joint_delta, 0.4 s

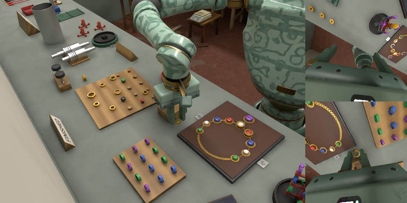R joints 99 44 -90 99 124 -110 32, 518 -217 940, 1 -1 -100, 86 -52 1, 23. L joints 121 51 -90 108 153 -127 104, 457 242 1087, 0 0 -100, 0 -100 0, 110. Torso joints 274. Base. Camera 944 49 1450, -58 -47 -66, -57 82 -8

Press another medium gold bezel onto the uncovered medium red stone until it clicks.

R510456476639492527619477 B500500500
